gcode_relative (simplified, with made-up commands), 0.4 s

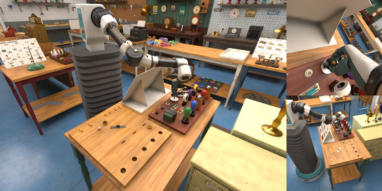R 359 -542 66, 0 0 -100, 50 86 0, 22, tips 15 26 124, 24 63 125, 6 65 125, -10 43 56, -22 41 51. Base. Camera -334 -1210 597, 46 72 -51, 85 -53 1

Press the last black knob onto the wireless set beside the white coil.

G91 G1 X1.5 Y0.0 Z-0.6 A0.0 B0.0 C0.0 S7.9
M100 (base) -0.3 0.0 0.0
